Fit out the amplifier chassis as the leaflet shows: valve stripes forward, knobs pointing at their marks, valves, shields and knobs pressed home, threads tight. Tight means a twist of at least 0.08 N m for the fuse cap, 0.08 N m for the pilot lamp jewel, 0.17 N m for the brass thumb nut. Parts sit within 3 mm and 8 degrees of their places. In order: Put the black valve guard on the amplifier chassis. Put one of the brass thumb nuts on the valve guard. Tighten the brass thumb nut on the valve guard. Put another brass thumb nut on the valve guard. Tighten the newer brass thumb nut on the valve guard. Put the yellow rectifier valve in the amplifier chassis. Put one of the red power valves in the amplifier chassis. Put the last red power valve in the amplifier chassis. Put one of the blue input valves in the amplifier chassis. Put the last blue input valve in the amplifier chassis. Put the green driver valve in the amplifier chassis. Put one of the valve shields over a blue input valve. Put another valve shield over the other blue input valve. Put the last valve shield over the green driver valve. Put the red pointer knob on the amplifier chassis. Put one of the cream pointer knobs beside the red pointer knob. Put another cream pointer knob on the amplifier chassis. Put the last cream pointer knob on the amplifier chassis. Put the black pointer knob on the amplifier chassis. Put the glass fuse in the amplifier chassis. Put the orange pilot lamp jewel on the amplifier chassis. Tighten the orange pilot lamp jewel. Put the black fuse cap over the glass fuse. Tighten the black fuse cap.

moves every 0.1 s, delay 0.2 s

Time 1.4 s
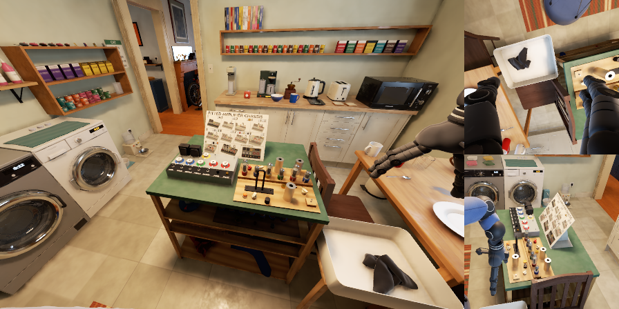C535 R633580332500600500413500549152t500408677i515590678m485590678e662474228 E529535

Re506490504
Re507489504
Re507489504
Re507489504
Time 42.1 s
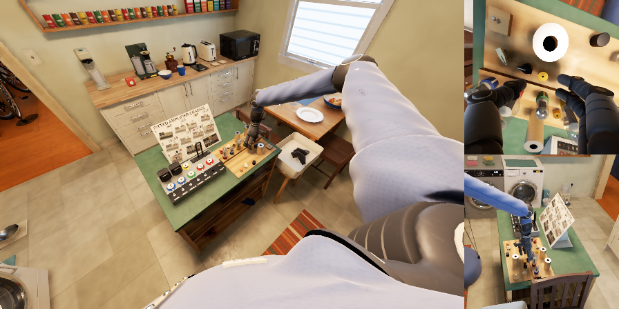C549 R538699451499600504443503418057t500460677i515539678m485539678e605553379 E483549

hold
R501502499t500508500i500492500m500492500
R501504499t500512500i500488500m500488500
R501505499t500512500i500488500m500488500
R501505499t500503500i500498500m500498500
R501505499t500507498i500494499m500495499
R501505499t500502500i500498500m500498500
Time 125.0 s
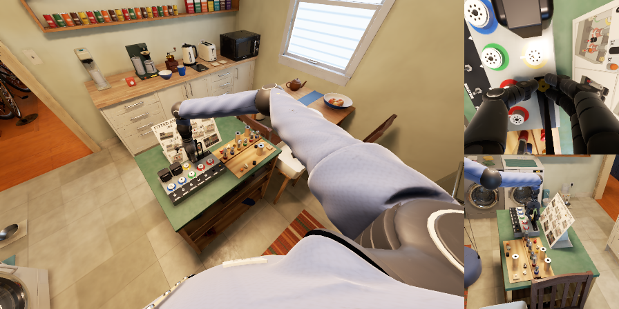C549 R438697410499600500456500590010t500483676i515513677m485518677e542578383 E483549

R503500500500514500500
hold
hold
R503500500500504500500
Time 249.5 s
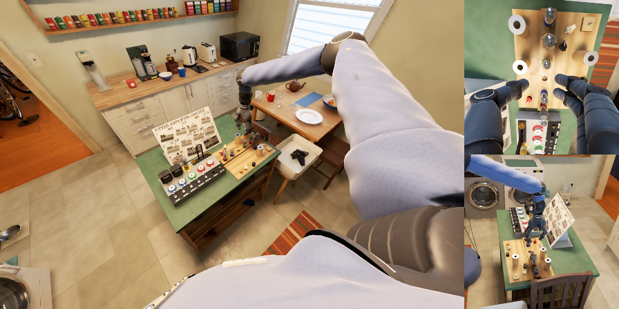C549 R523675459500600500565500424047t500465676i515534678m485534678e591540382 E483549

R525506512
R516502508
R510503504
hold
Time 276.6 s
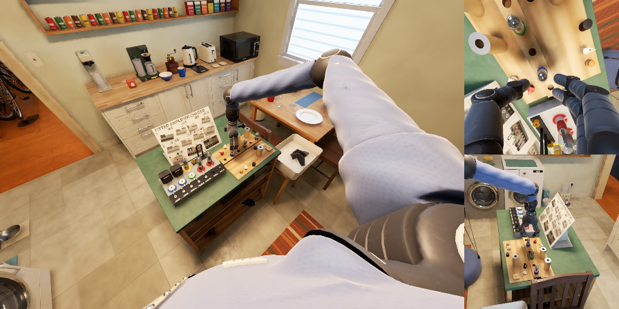C549 R502688437501600500520500402041t500467676i515531678m485531678e587551384 E483549

R502524499t500503499i500497499m500497499
R502520499t500499500i500501500m500501500
R502515499t500496501m500504501
R502510499t500497501
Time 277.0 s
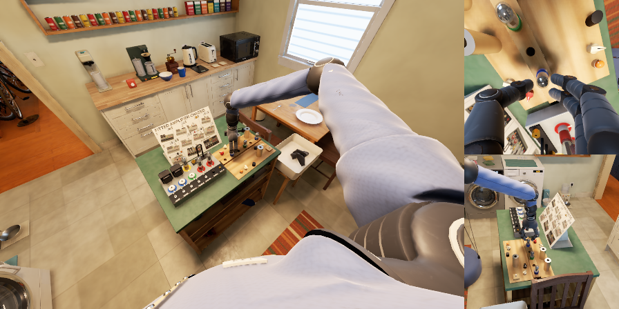C549 R502698436500600500519500402029t500474675i515525677m485525677e586558384 E483549

R502507499t500499501
hold
hold
hold
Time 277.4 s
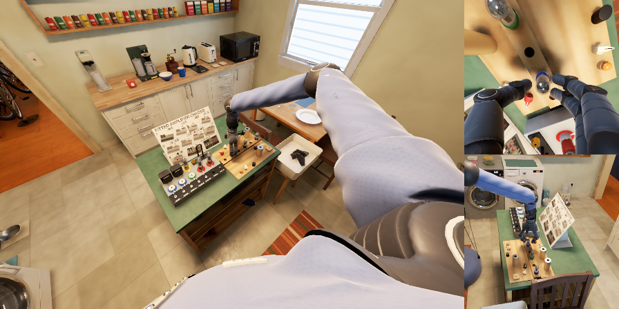C549 R502703437500600500519500402036t500470676i515528678m485528678e585561384 E483549

Rt500505500i500496500m500496500
hold
Rt500505500i500496500m500496500
Rt500505500i500496500m500496500
Rt500505500i500496500m500496500
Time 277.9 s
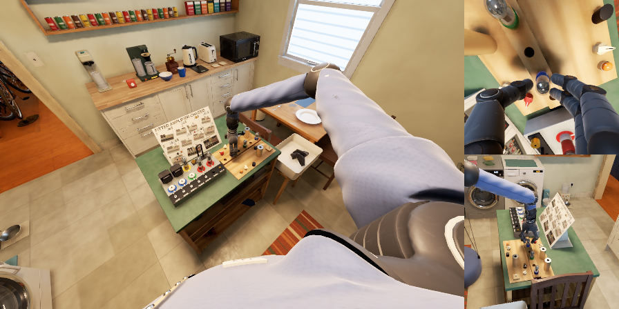C549 R502703437500600500519500402032t500472677i515527678m485527678e585561384 E483549

Rt500505500i500496500m500496500
Rt500505500i500496500m500496500
Rt500499500i500501500m500496500
Rt500505498i500497499m500497499
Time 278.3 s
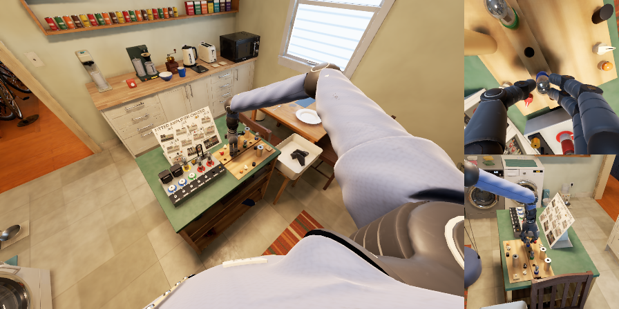C549 R502703437500600500519500402021t500479677i515522678m485522678e585561384 E483549

Rt500518493i500487496m500489496
Rt500524490i500483494m500484494
Rm500484494
R501497499i500483493m500483493
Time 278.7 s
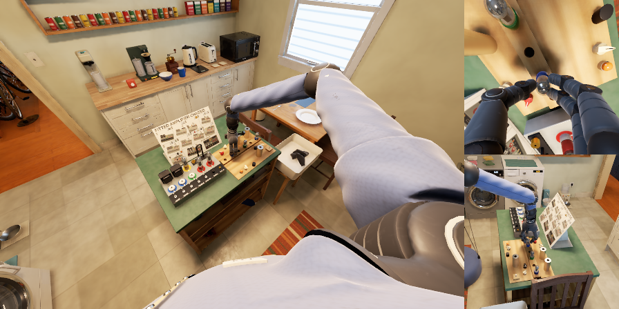C549 R502703437500600500519500402017t500481676i515521678m485520678e585561384 E483549

R501491499
R502478499
R502464499i500483494
R502450499t500522489i500482493m500482493
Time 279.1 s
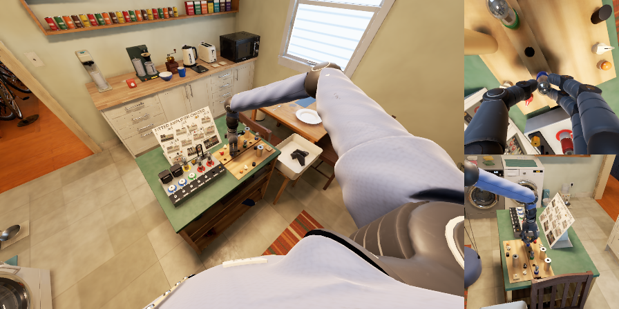C549 R502701436500600500519500402015t500482676i515520677m485520678e585560384 E483549

R502441499e493468502
R501435499t500525488i500479492m500480492
R499434499t500527486i500477491m500477491
R490442490499501499500t500529485i500476490m500476490
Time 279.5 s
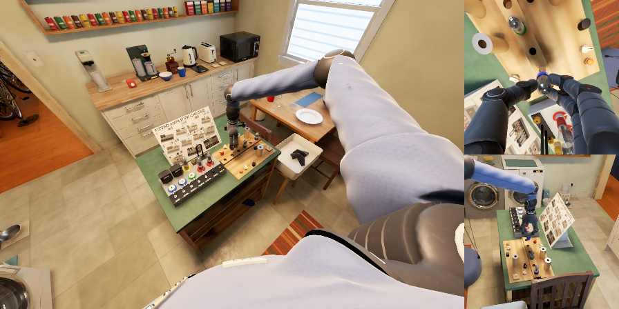C549 R502683436499600501519501402015t500482676i515520677m485520678e591549383 E483549

R477452479499503499500
R463467468499505499500e463486506
R455485461499507500500e451483507
R451497457499507500500e446487507
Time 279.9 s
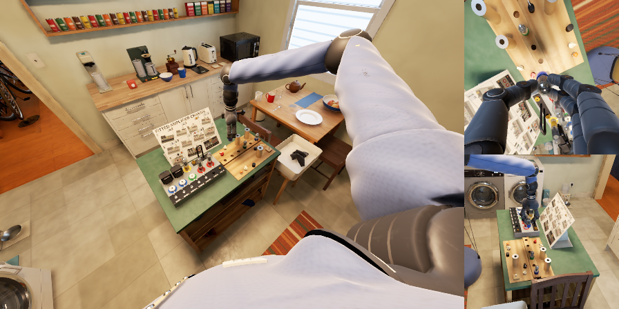C549 R497659432500600501517501401015t500483676i515520677m485519678e592537382 E483549

R450499456500507500500e445498508
R452501456500507500500e446509508
R452500457499508500500e446508506
R452501456499507500500e445510505
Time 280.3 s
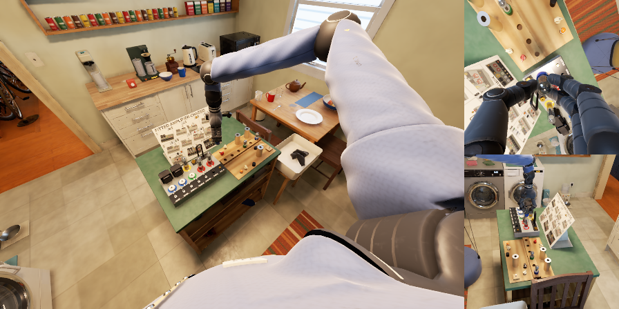C549 R477653416500600501507501400015t500483676i515520677m485519678e578529384 E483549

R451500456500507501500e439497501
R451501456500507501500e435491498
R451501456499507500500e436500497
R451500456499507500500e440510497
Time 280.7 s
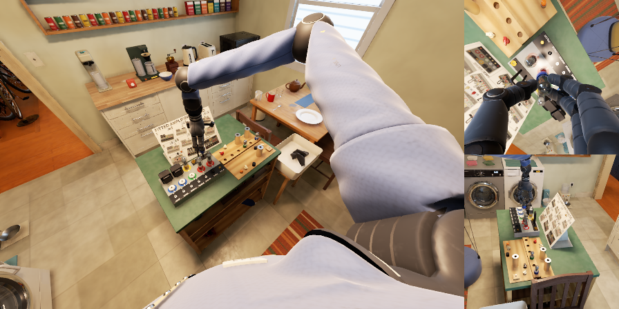C549 R456653397500600501496501400015t500483676i515520677m485519678e561529385 E483549

R452501457500507501500e440513495
R452502458500507501500e438512492
R452505457500507501500
R457516461500507501500
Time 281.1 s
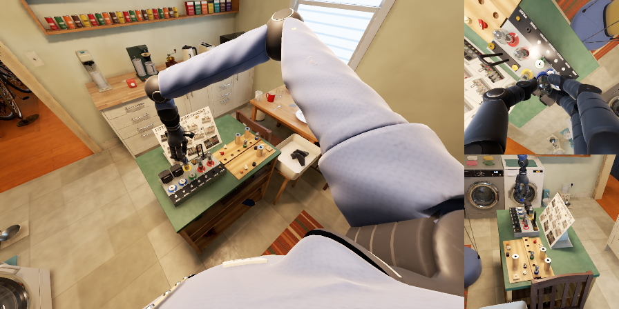C549 R435653380500600501485501401015t500483676i515520677m485519678e540528384 E483549

R467534469500505500500
R480546481500503500500
R493550491
R501544498e484533497
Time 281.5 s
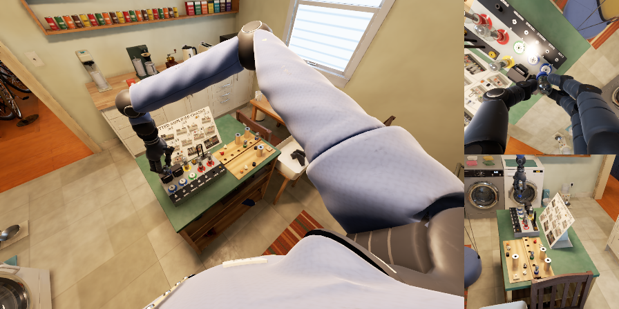C549 R417660364500600501476501403015t500483676i515520677m485519678e520536381 E483549

R504536500e487527497
R502525500
R502517499500500501500
R501508499t500525488i500478492m500478491
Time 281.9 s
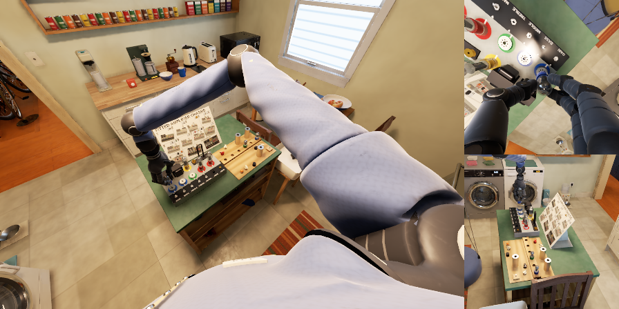C549 R415678362500600501475501403015t500483676i515520677m485519678e515548379 E483549

Rt500521491i500482494m500482493
R502501499t500520491i500483494m500483493
hold
hold
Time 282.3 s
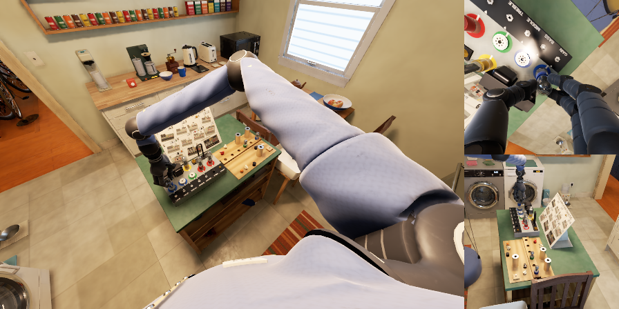C549 R415683362500600501475500403015t500482676i515520678m485519678e515551380 E483549

hold
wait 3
R501501499
R501503500499500500500
R501504501
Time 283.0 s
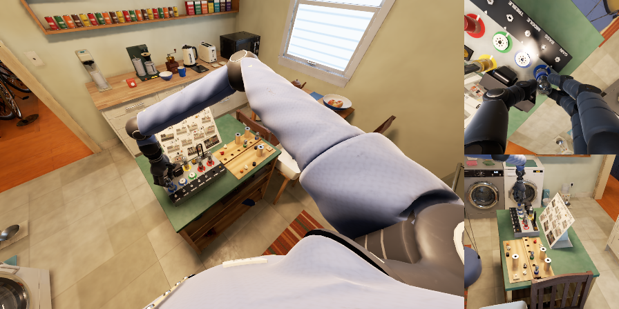C549 R415683362499600501475500403015t500482676i515520678m485519678e515551380 E483549

R501504501499500500500
R500504501498500500500
R500504501
R501505501
